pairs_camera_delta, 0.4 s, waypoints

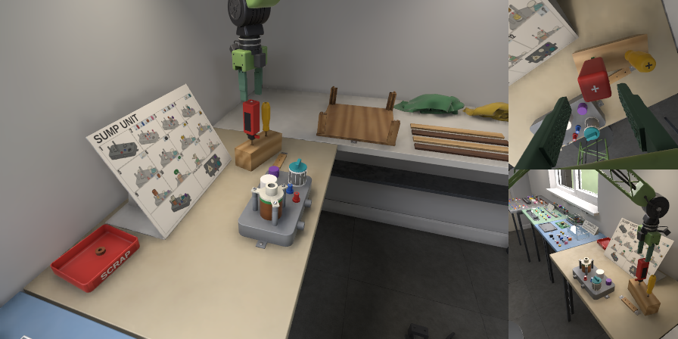R -9 -229 925, 2 85 53, 60 -44 67, 62. Camera 546, -2 -85 -53

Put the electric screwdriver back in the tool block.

position x=+13 y=+35 z=-83 rotation rx=+0.0 ry=+0.0 rz=-0.1
